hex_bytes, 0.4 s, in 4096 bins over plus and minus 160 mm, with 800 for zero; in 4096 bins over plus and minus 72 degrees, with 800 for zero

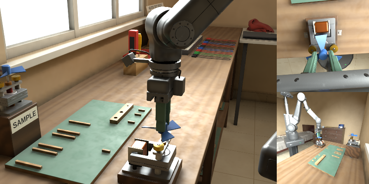R 58 314 638, 0 100 -1, 33 1 94, 28. Base. Camera 466, 0 35 94, 100 0 0

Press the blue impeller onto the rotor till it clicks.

809807766800800800BEF800800800
